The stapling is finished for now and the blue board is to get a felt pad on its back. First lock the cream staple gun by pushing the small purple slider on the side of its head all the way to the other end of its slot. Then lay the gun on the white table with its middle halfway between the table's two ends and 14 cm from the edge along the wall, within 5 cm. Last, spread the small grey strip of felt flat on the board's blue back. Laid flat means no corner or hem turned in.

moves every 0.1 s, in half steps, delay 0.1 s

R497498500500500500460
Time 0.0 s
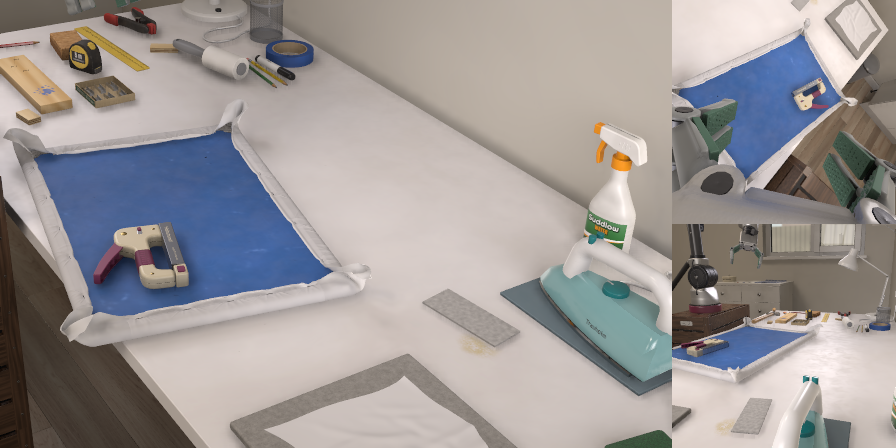C531 R413660699531588465452483414112

R503506485500506497460
R512520461499516493460
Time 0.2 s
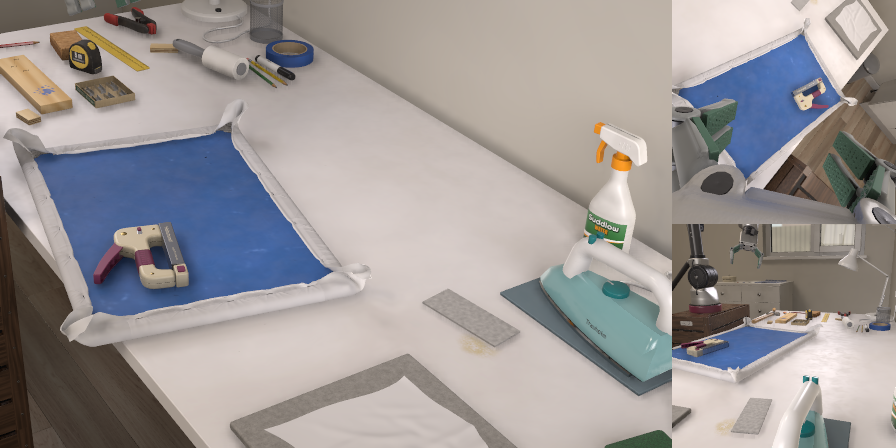C531 R413660699531588465451483414112

R522540438498526491500
R526558422498534488500
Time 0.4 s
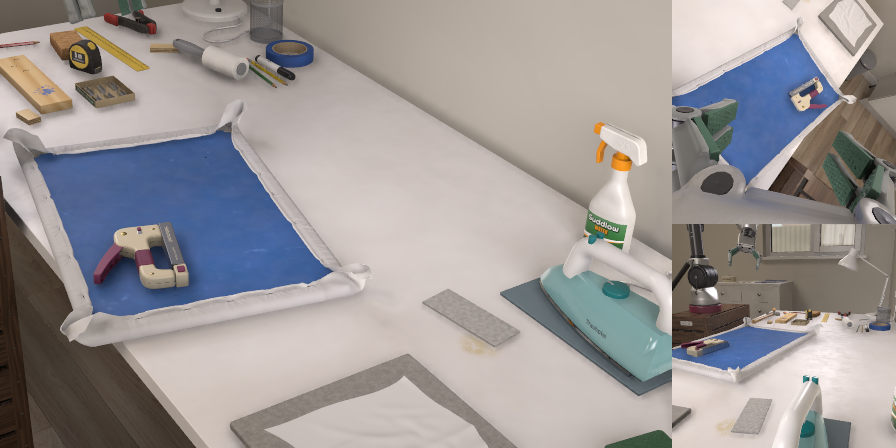C531 R415664694531587462445484418106

R528570415497536487473
R528576415496534485500
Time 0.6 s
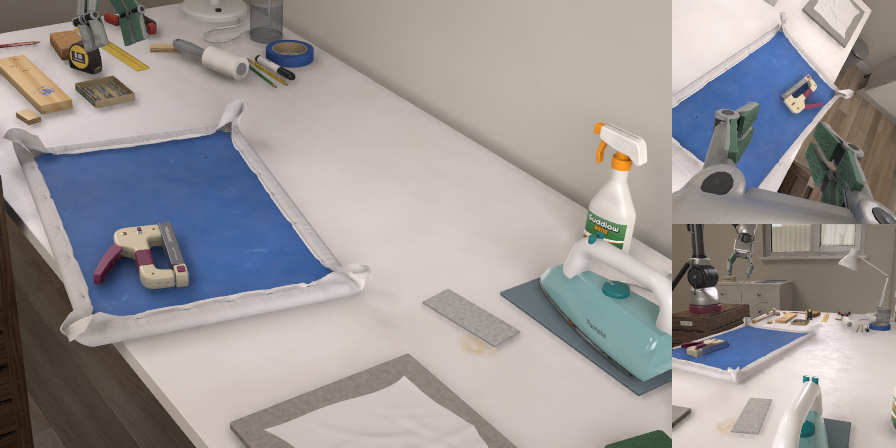C531 R419671685529586458434486426071

R526580419496534485500
R525584423497532487500
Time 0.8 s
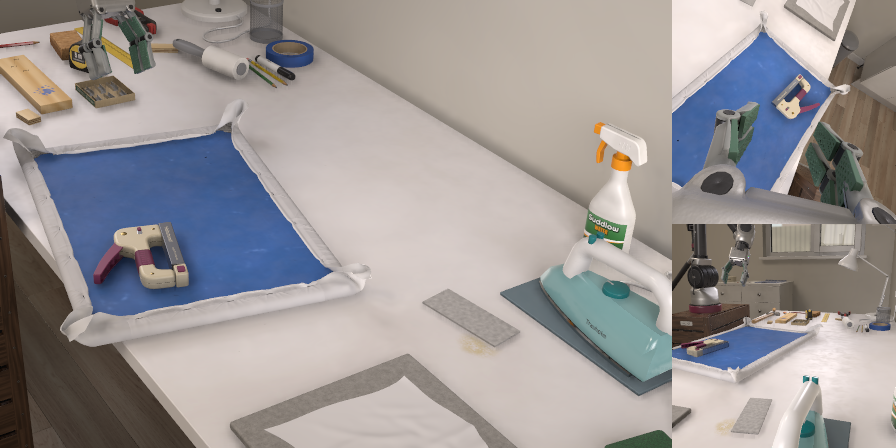C531 R422679676527584453425488435072

R523586427498530488500
R521590431498530488500
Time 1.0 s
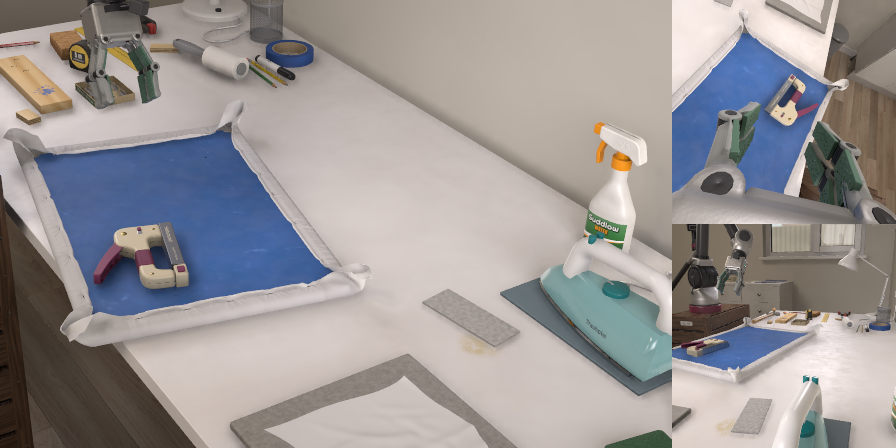C531 R425689668524583450417491445069

R521592434497528487500
R520594437497526487500
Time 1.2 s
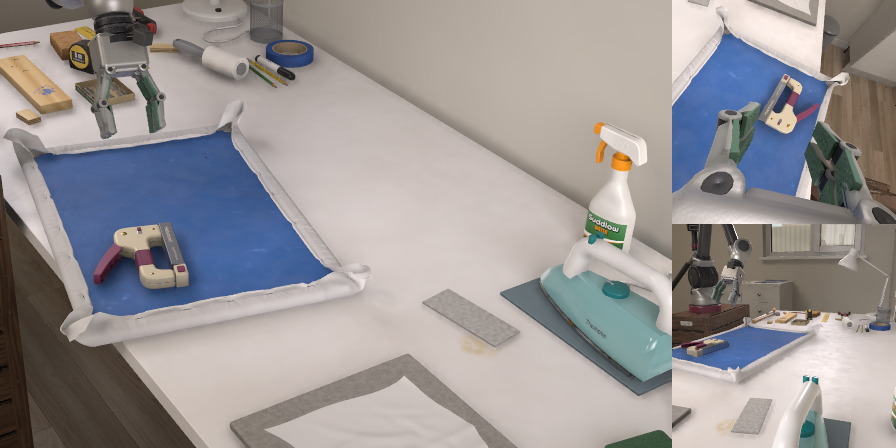C531 R428699660522582447411494455069

R517586445500522490500
R514570457499518493500
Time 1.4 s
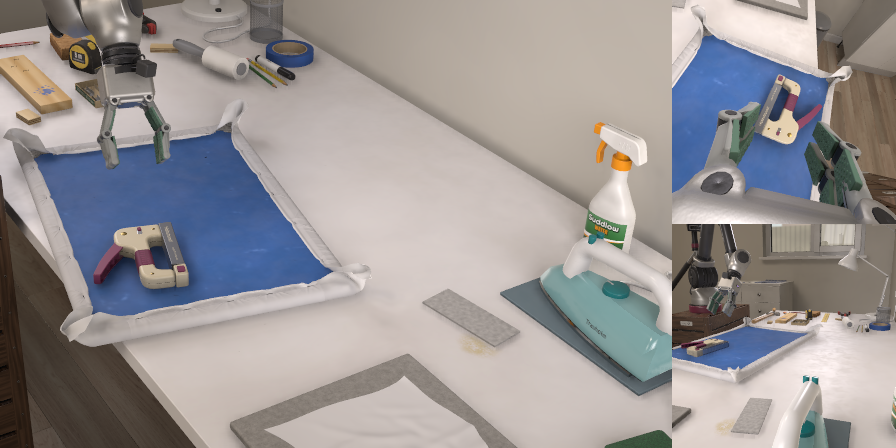C531 R430709654520581444407497463069

R507544474499512493500
R501518489
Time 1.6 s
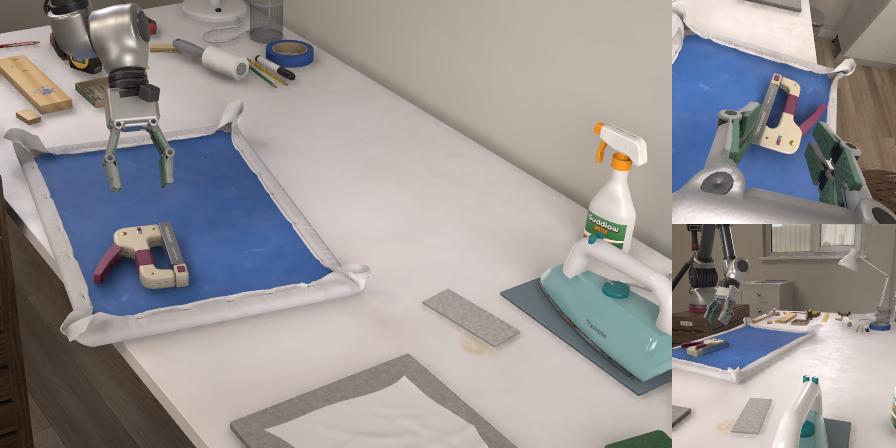C531 R432716649517580443405499469069

hold
hold
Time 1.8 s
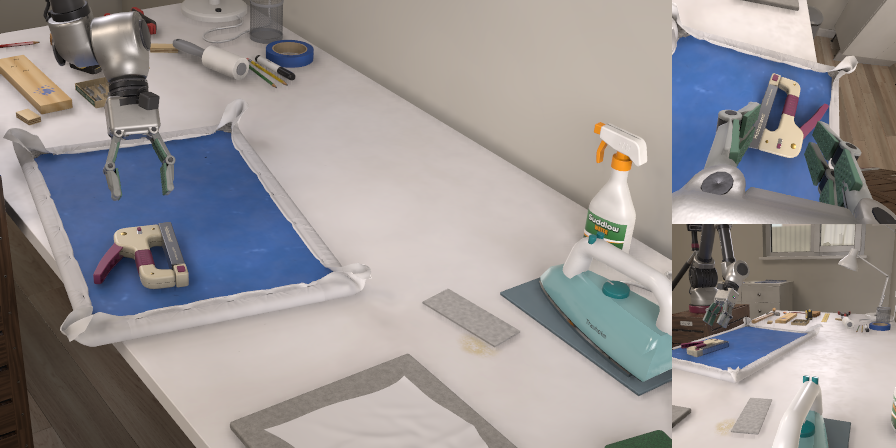C531 R432717649518580442405500470069

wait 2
R496494501
hold
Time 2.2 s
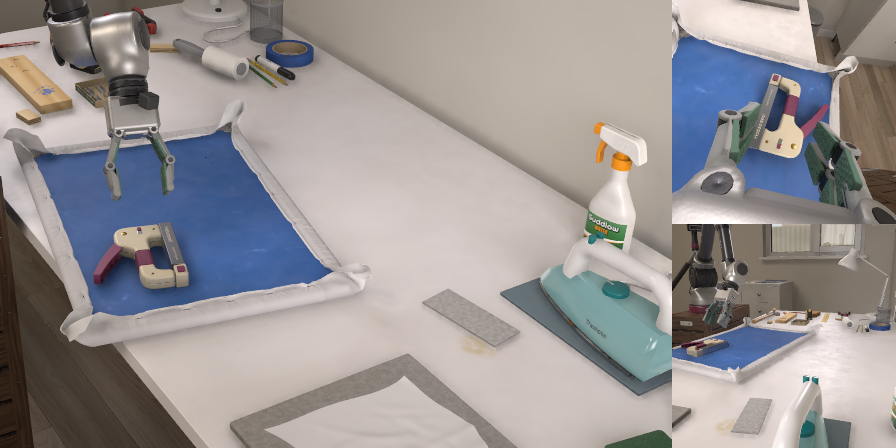C531 R432717649518580443405500470069

R497494503
R498496501
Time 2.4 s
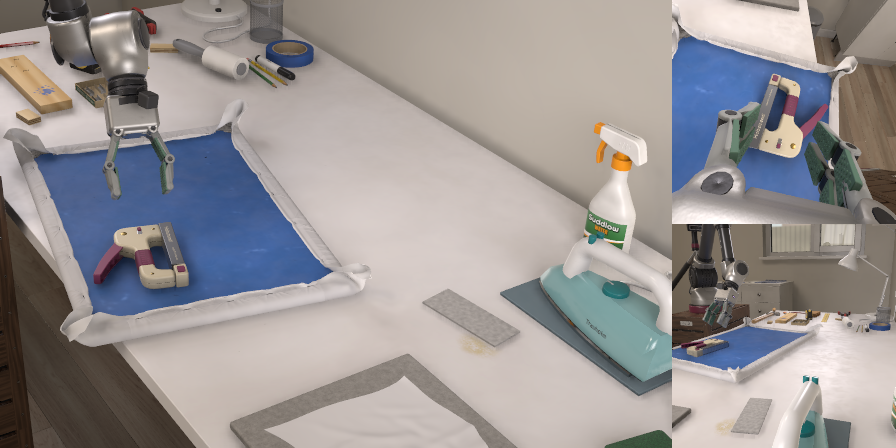C531 R432717649518580443405500470069

hold
R497498500500500500460
R496506498500502500460
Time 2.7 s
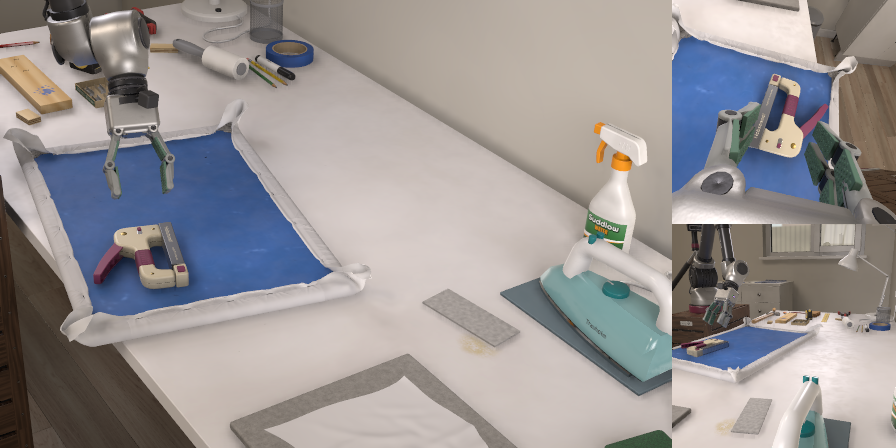C531 R432717649518580443405500470069

R495518497500502500460
R495528494500502500460
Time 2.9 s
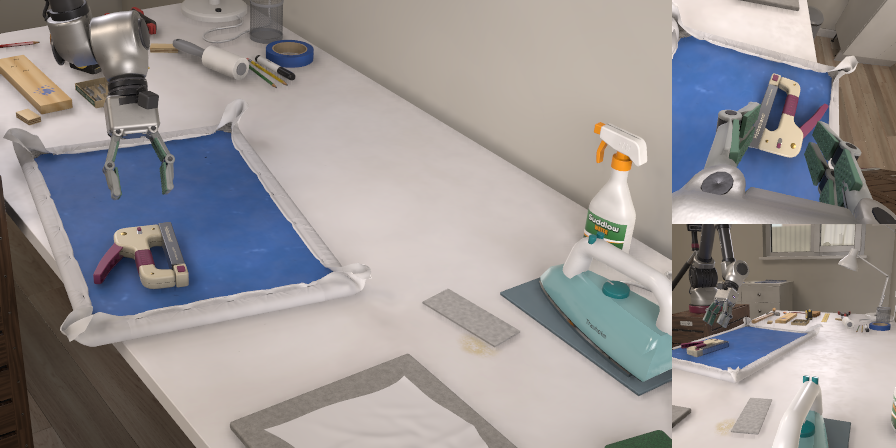C531 R432718649518580443404500470067

R495532494500502500460
R495532494500502500471
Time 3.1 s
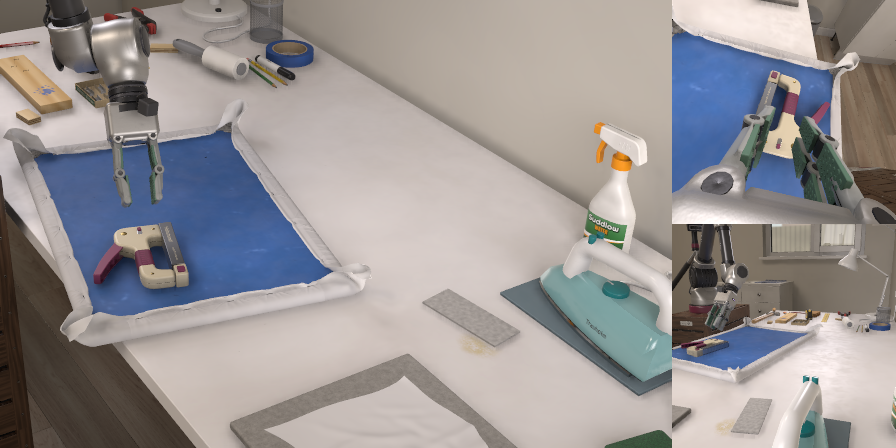C531 R432721648517580442404500471029

R495530494
R495522497
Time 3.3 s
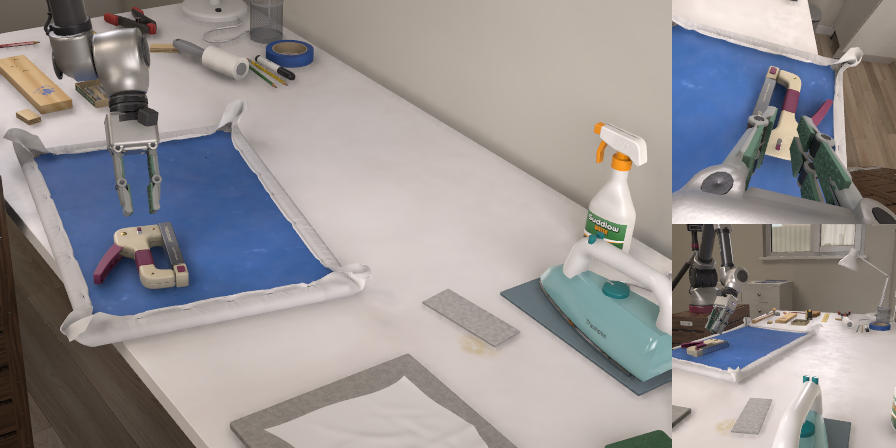C531 R431725647517580442404500472025

hold
R497498500
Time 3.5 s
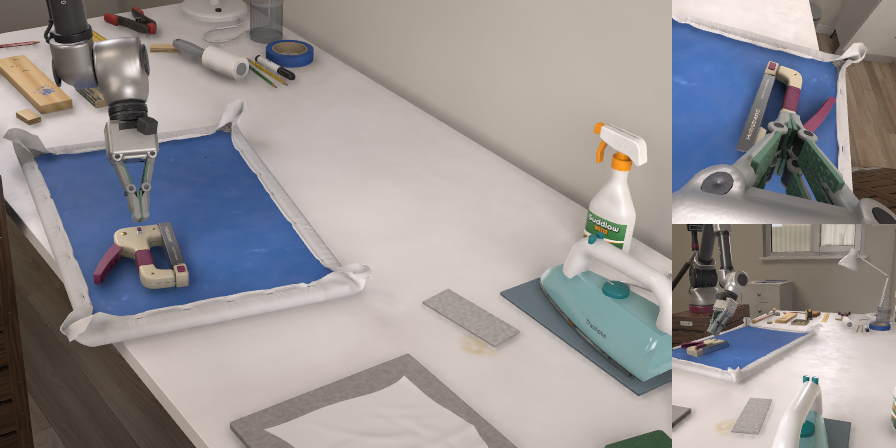C531 R431728647517580442404500472000

hold
hold
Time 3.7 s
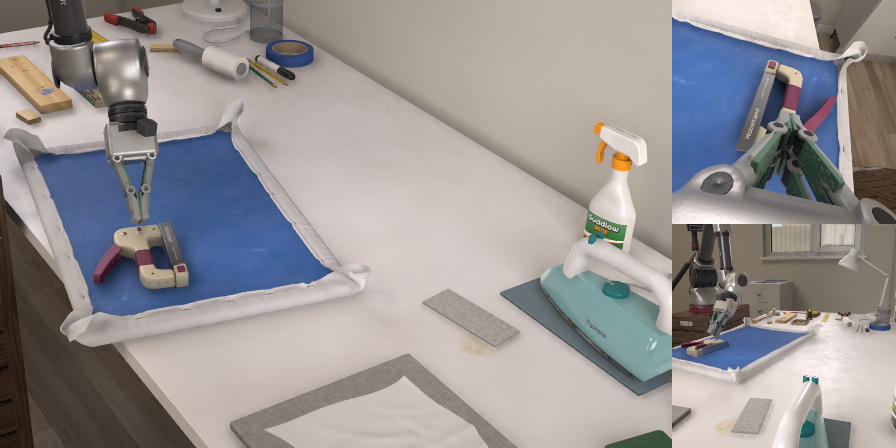C531 R431728647517580442404500472000

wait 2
R498500501
R498506501
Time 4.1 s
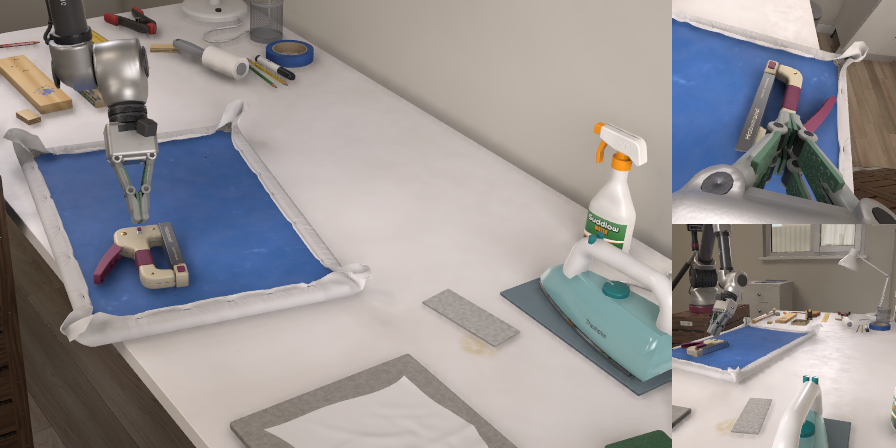C531 R431728647517580442404500472000

R498508501
R497508500
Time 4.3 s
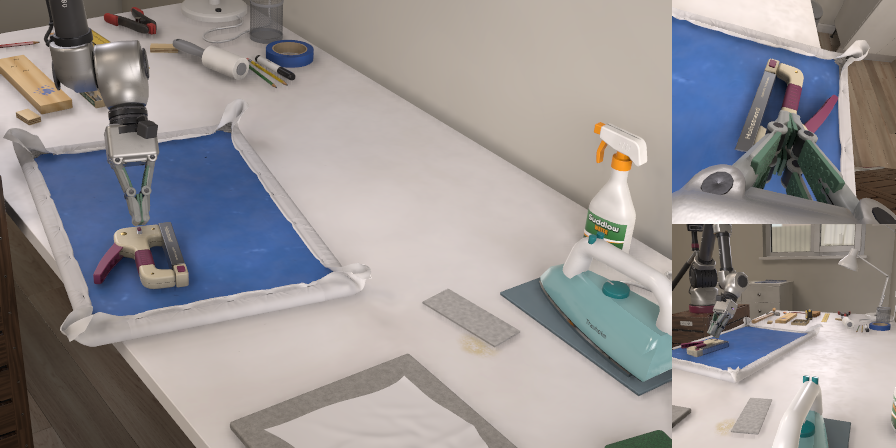C531 R431729647517580442404500472000

R497508500
R497508500
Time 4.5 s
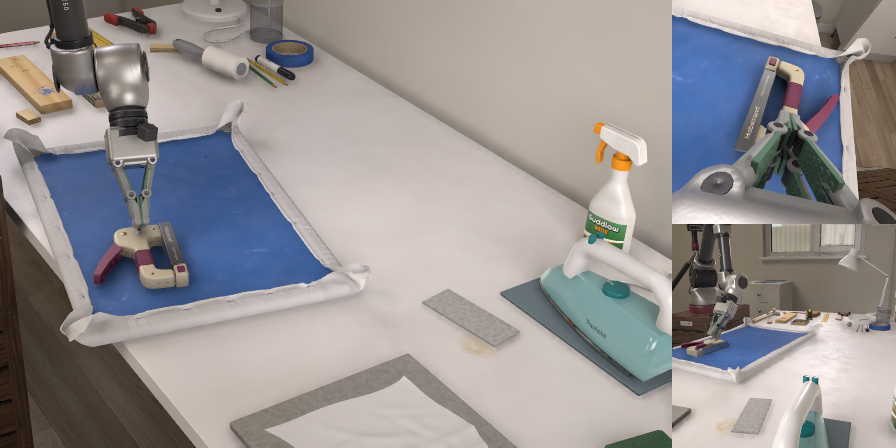C531 R431730647517580442404500472000

R497496500
hold
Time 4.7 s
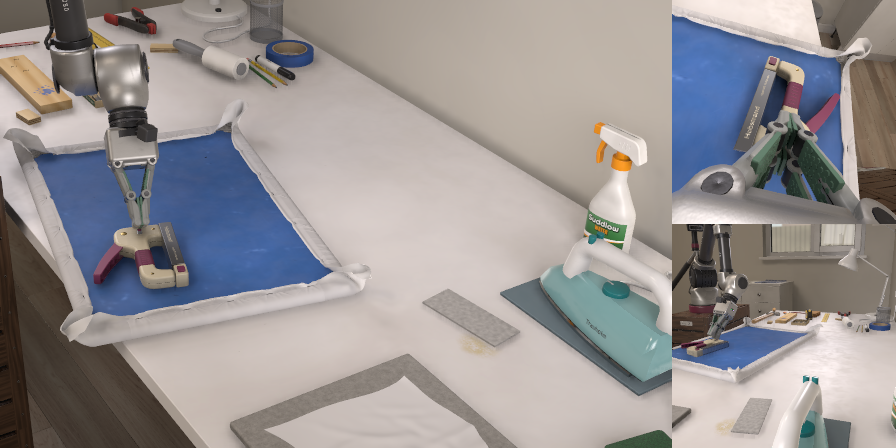C531 R431730647517580442404500472000

hold
hold
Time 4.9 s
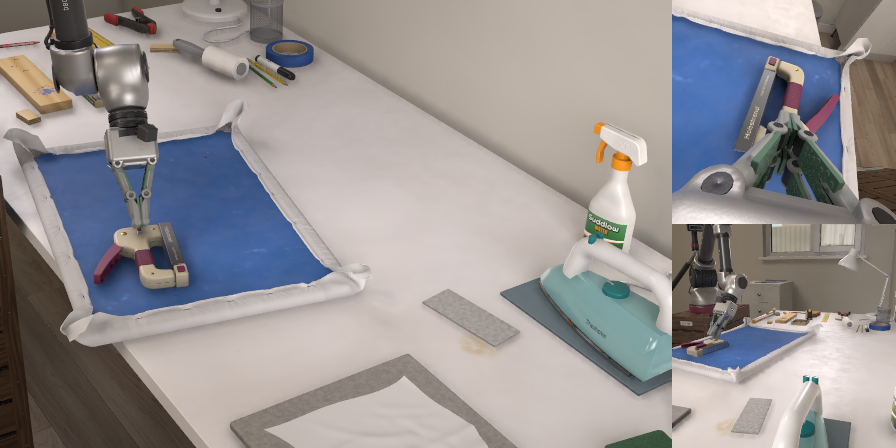C531 R431730646517580442404500472000

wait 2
R498498501
R498500501
R499502496
R502502490
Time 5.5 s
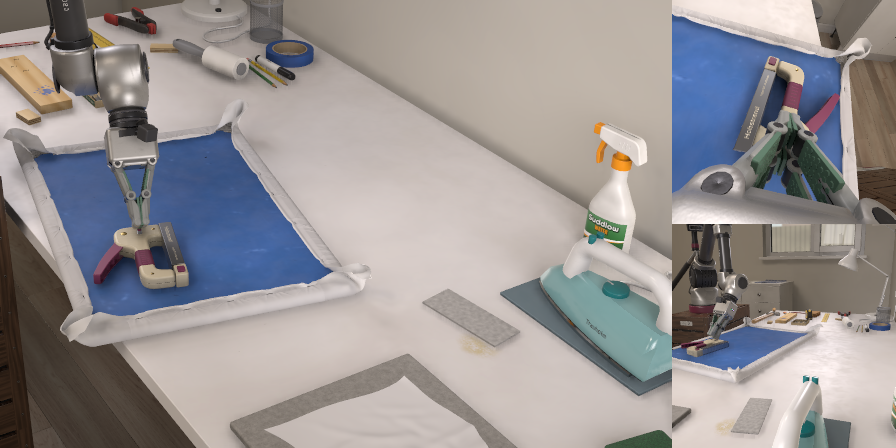C531 R431730646517580442404500472000

R503500485
R501500486
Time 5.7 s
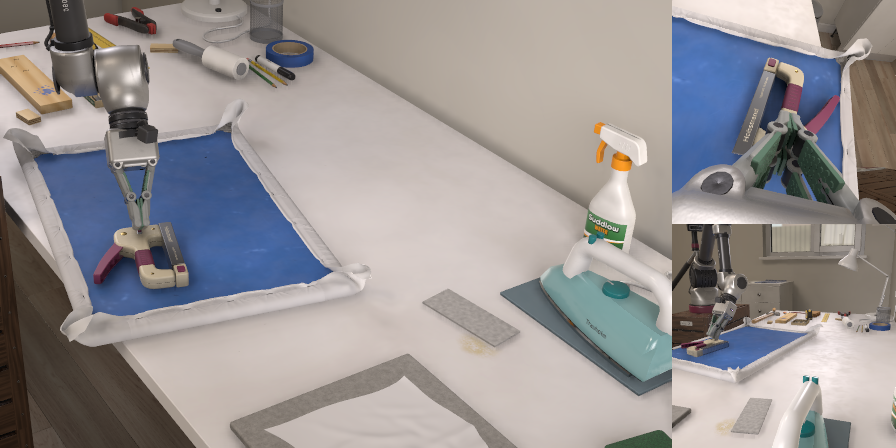C531 R432730645517580442404500472000

R501500492500500500500
hold
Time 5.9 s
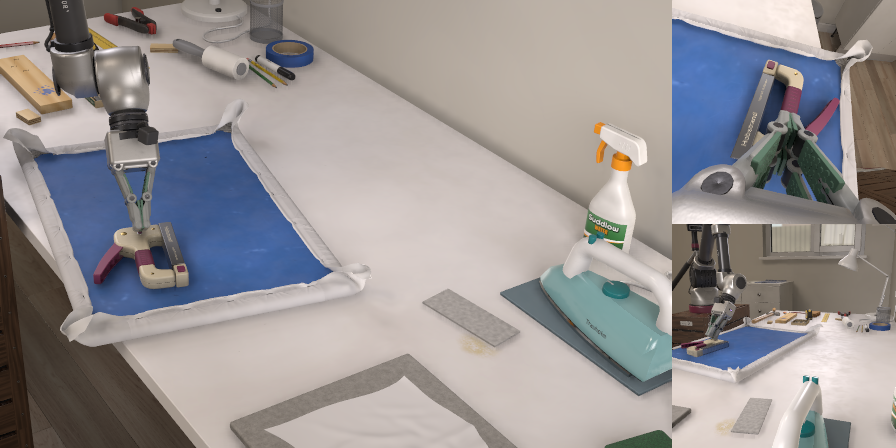C531 R432730644517580442404500472000

R499492498
R500484500
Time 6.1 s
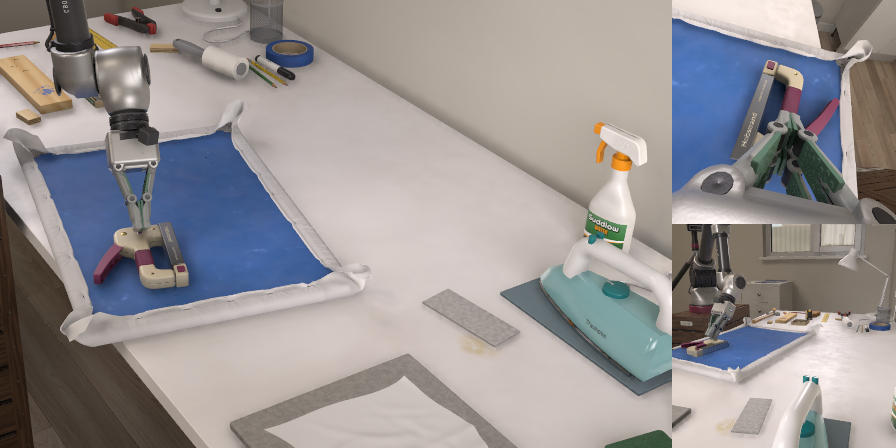C531 R432730644516580443404500472000

R498484501
hold
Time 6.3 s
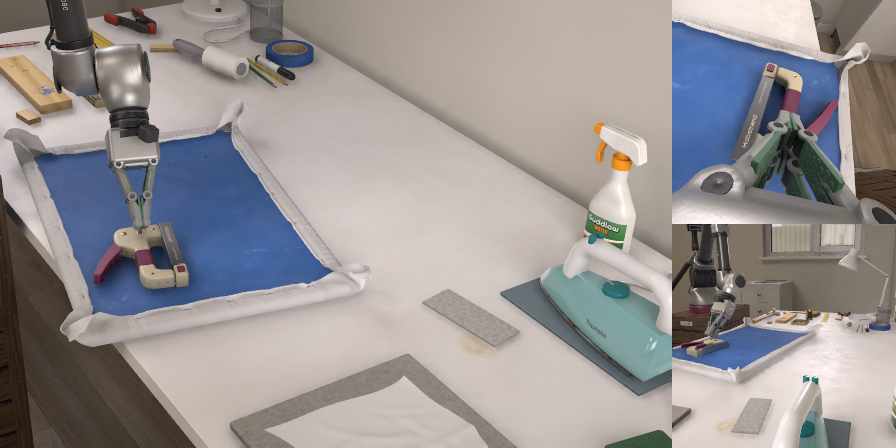C531 R432729644517580442404500472000

hold
hold
R522488492500500500531
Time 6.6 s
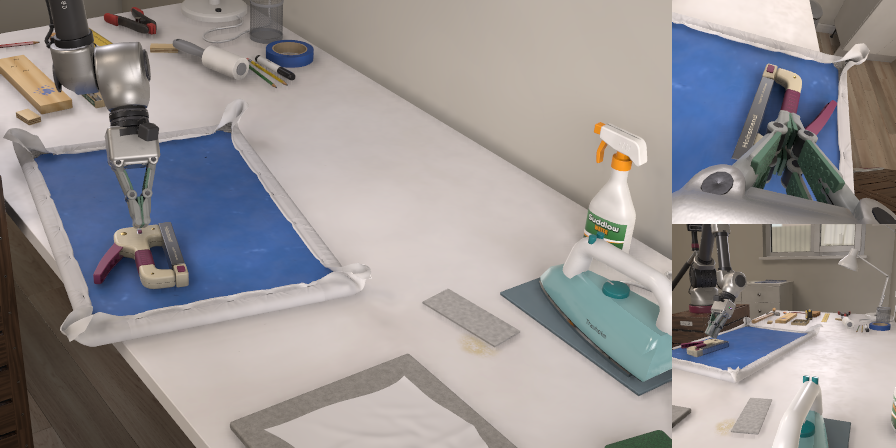C531 R432729644517580442404500472000

R547480482
R558484476
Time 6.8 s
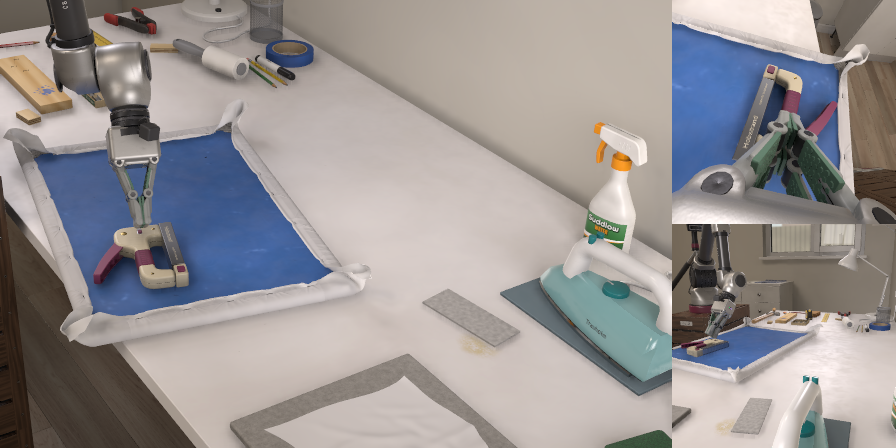C531 R434728643517580442404500472000

R555492478499500498500
R535496486
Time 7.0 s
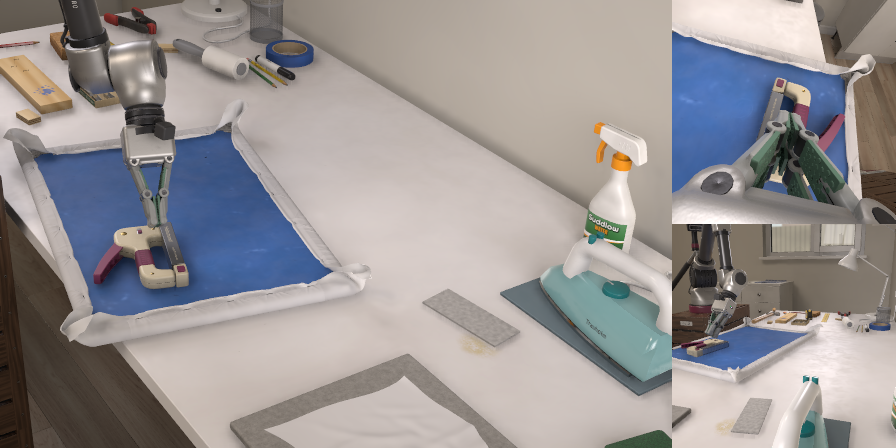C531 R440726641516580443404499472008

hold
hold
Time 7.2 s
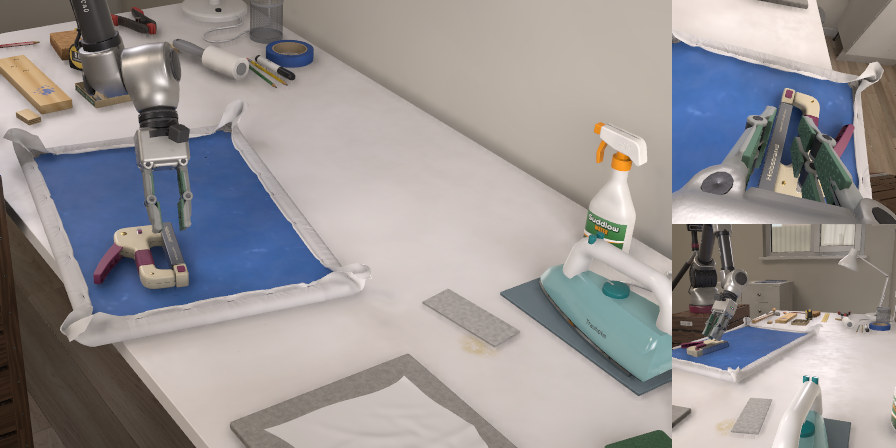C531 R445726639516580442404500472031

hold
hold
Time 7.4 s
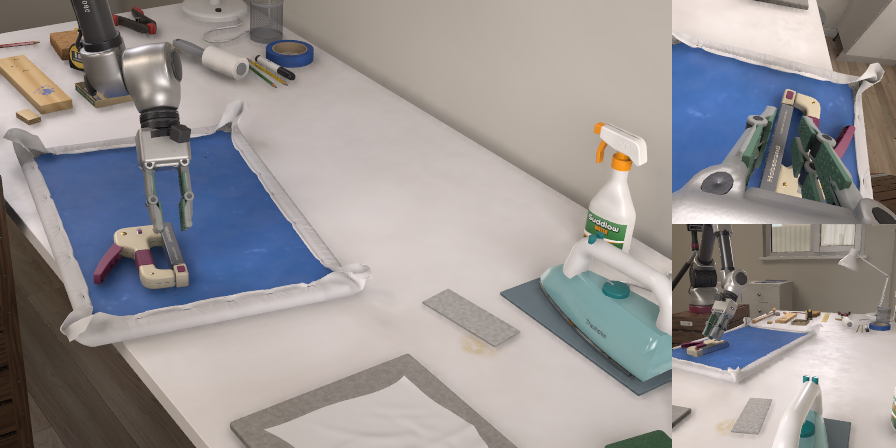C531 R445726639517580442404500472031

hold
R498514494
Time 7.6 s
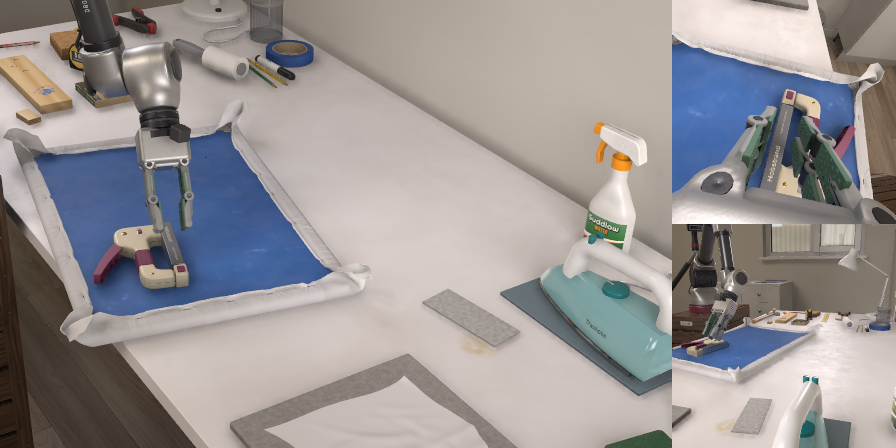C531 R445726639517580442404500472031

R500530490
R501534492
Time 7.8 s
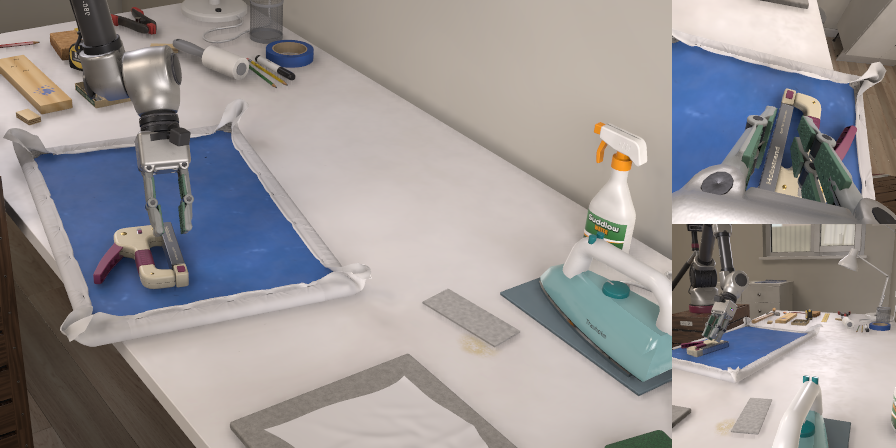C531 R445729638517580442404500472031

R499528498502498499500
R497522500
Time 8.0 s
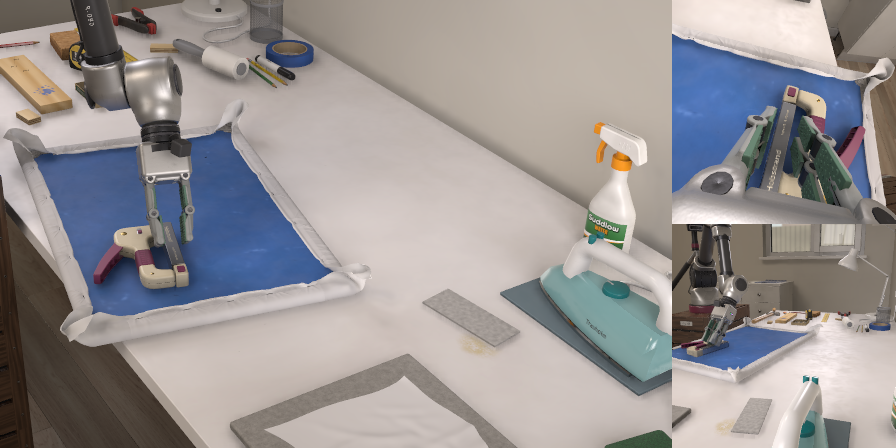C531 R445732637517580442404500472031

R497520500
R498512501
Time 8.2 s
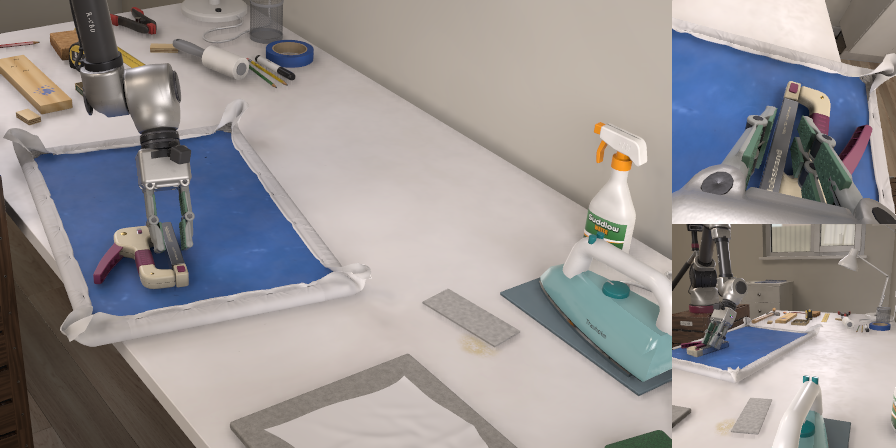C531 R445735637517580442404500471031

hold
hold
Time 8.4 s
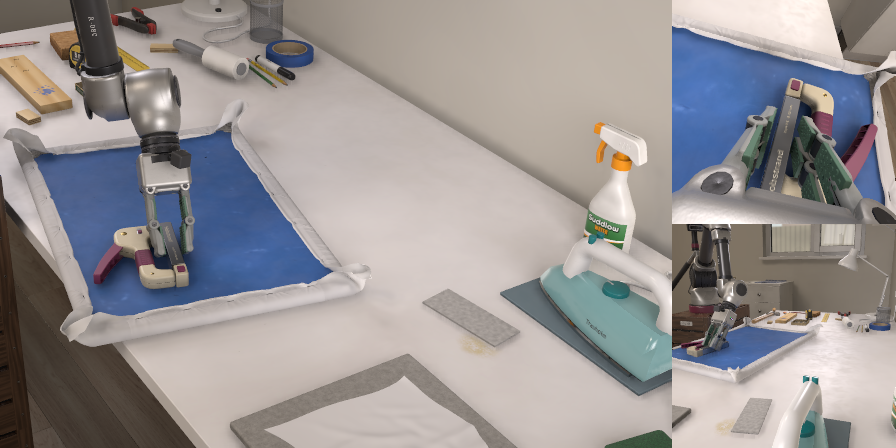C531 R445737637517580443404500472031

R497496500500500500469
hold
hold
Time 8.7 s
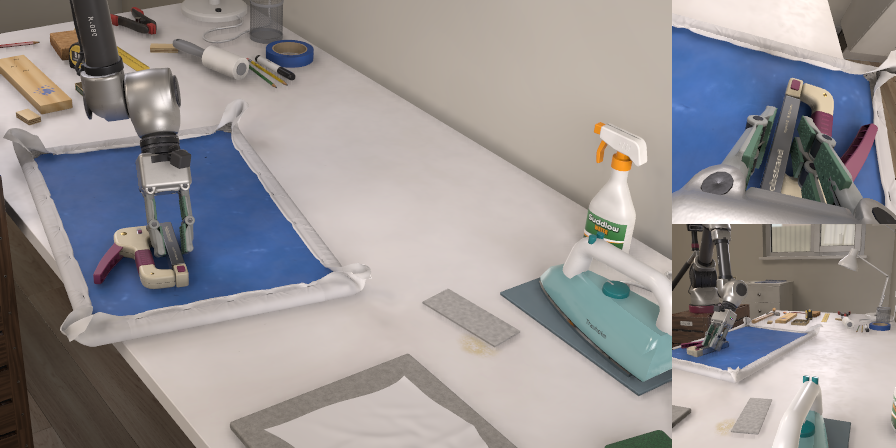C531 R445737637517580443404500471031

R498496501
hold
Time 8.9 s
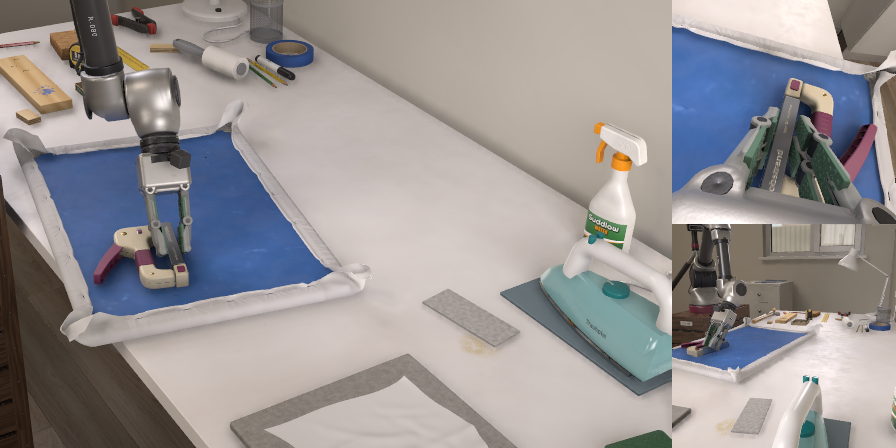C531 R445737637517580443404500472021

hold
R498492501
R498470501
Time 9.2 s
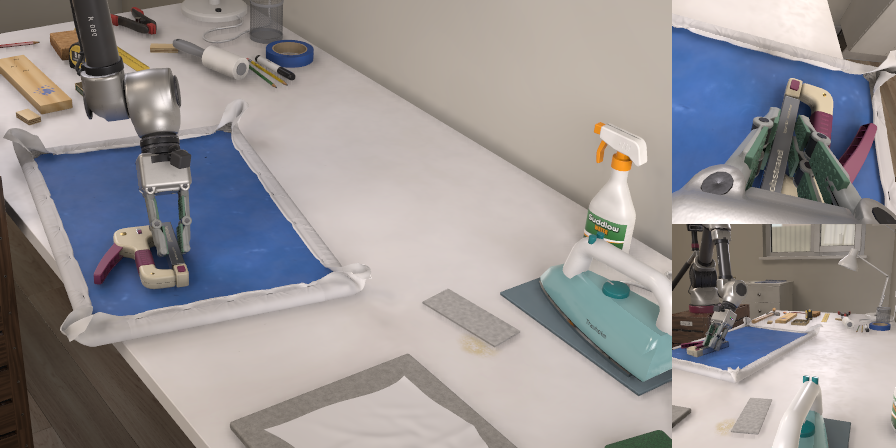C531 R445737637517580443404500472021

R497444500
R497428500
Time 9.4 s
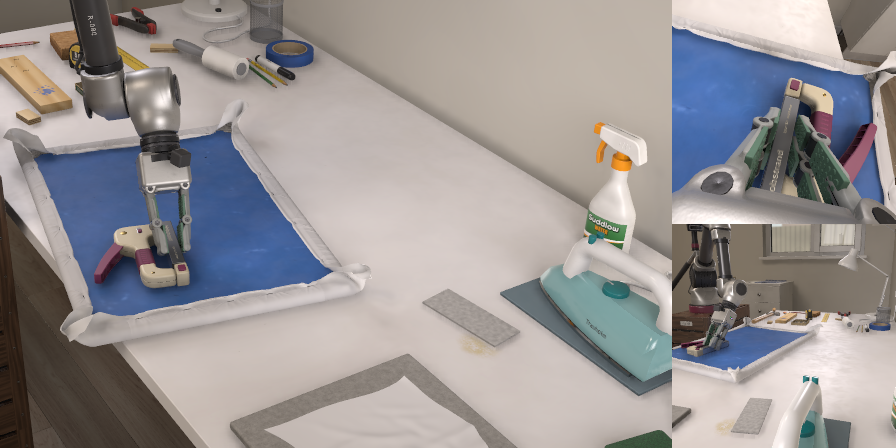C531 R446735637518580443404501471021

R498430501498502501500
R497454503
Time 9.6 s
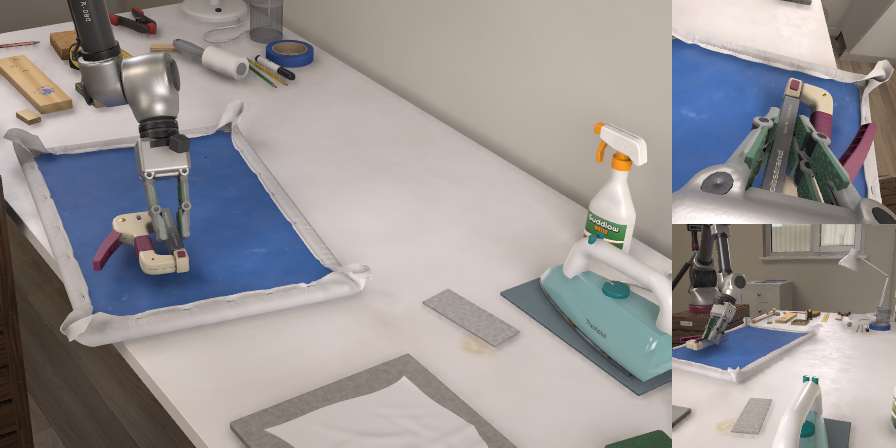C531 R445728637518580443404501471021

R497480503
hold
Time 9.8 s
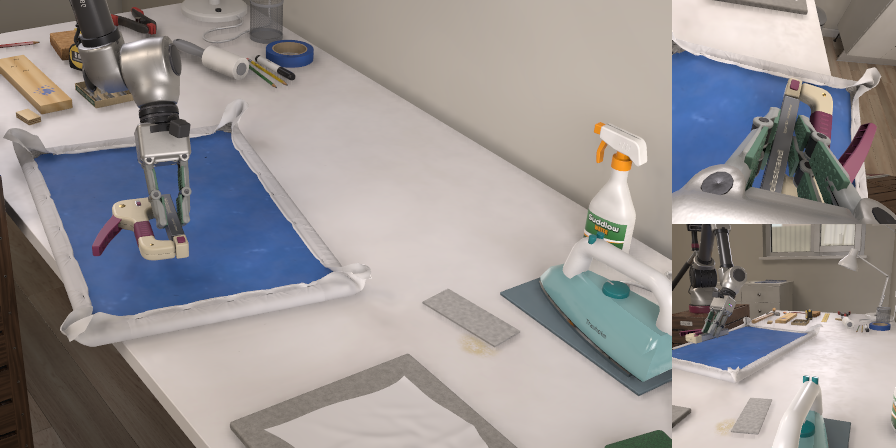C531 R445723637517580443404501472021

R497494500
hold
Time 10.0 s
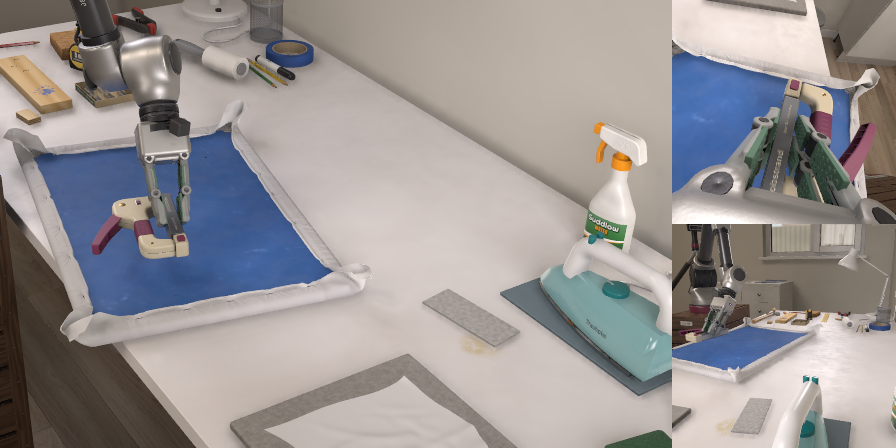C531 R445723637517580442404501472021

R497494500500500503500
R508494516500494503500
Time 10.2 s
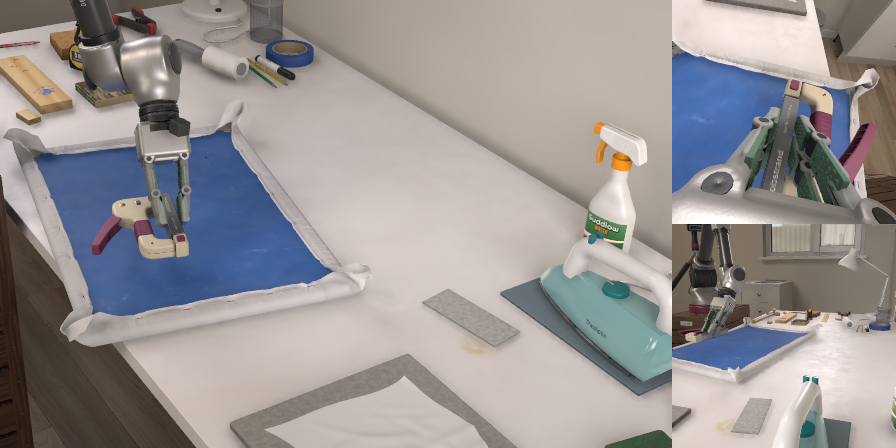C531 R445723637517580443404501472021

R529490541500486503500
R551488569497476503500
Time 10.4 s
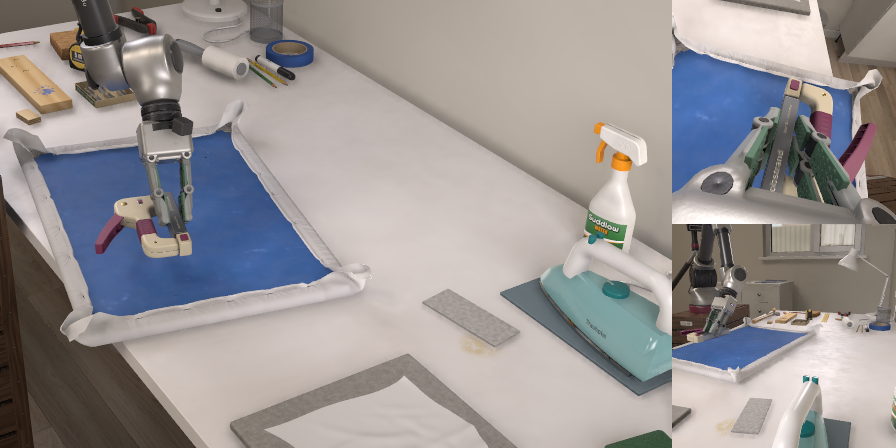C531 R447723639518580443405500469021

R569488591498468501500
R578490604501462502500
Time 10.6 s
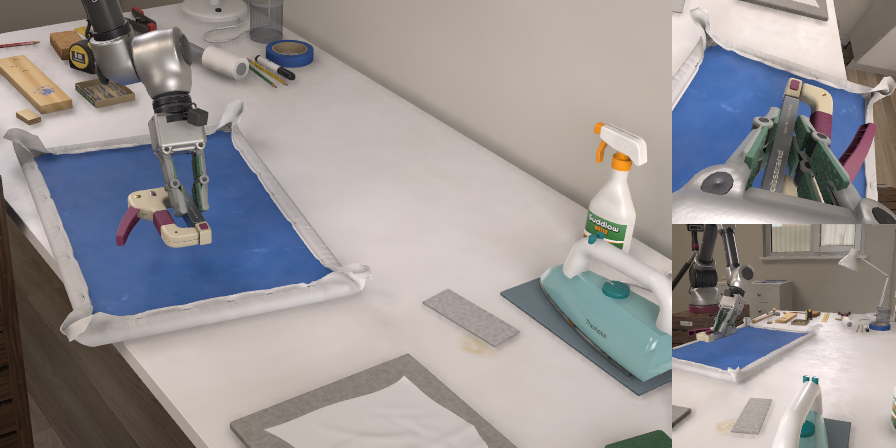C531 R454722648523580444408499460021

R580490607501462502500
R580490607500462500500
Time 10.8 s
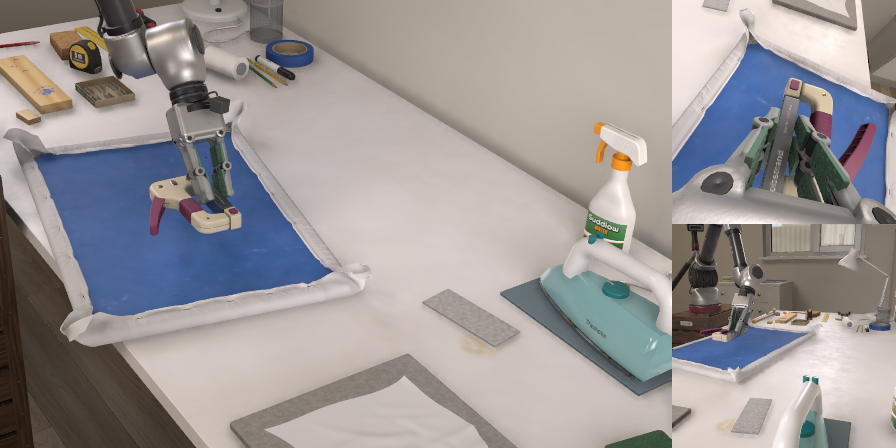C531 R463721659531580449415499448021

R580492607500462500500
R580494607501462502500
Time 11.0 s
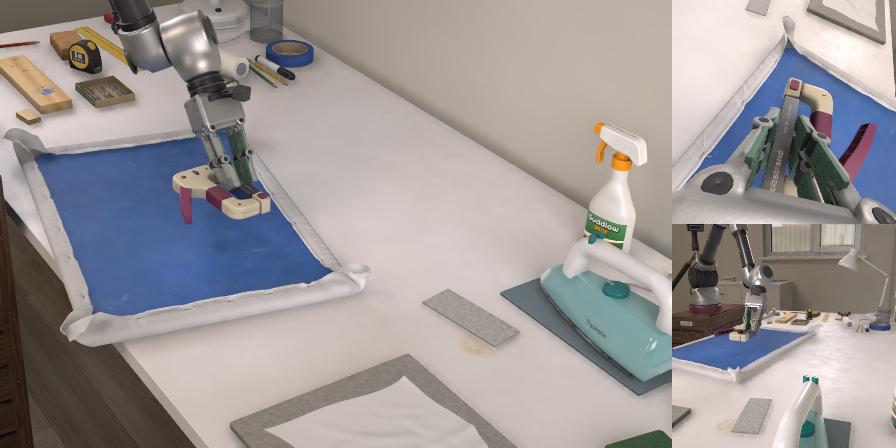C531 R472721670537580453423499437021

R582494609501462502500
R582494609500462500500
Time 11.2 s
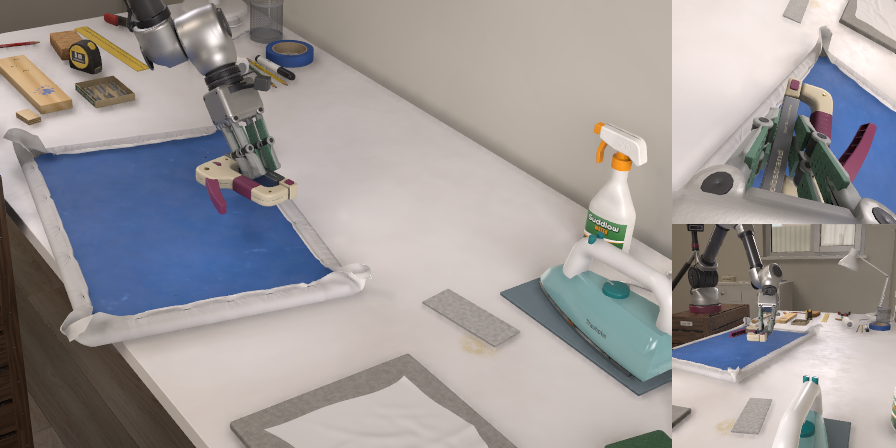C531 R481721682543581459432499427021

R582494609500462500500
R580496607500462500500
